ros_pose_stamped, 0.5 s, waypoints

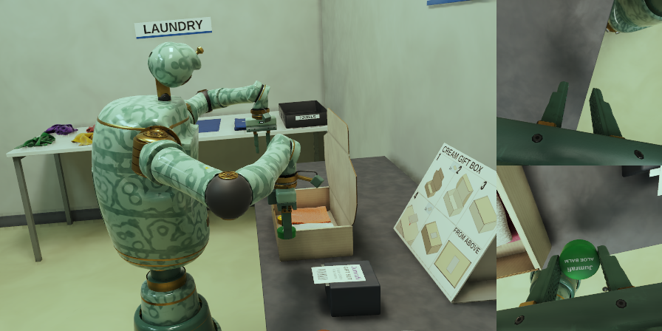R 379 -235 125, -1 -1 -100, 0 -100 1, 48. L 348 353 198, 0 -1 -100, -100 0 0, 30. Base. Camera 300 -1398 638, -1 96 -27, 100 -2 -8
right_pose: {position: {x: 0.3787, y: -0.2348, z: 0.1254}, orientation: {x: 1.000, y: -0.002, z: -0.005, w: 0.006}}
right_gripper: {position: 0.0479}
left_pose: {position: {x: 0.3481, y: 0.3526, z: 0.1979}, orientation: {x: 0.707, y: -0.708, z: 0.003, w: 0.003}}
left_gripper: {position: 0.0296}
base: {forward: 0.0000, left: 0.0000, turn_left: 0.000}

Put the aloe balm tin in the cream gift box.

right_pose: {position: {x: 0.3874, y: -0.0311, z: 0.1251}, orientation: {x: 1.000, y: -0.002, z: -0.002, w: 0.002}}
right_gripper: {position: 0.0420}
left_pose: {position: {x: 0.3480, y: 0.3528, z: 0.1978}, orientation: {x: 0.707, y: -0.708, z: 0.003, w: 0.003}}
base: {forward: 0.0000, left: 0.0001, turn_left: 0.000}
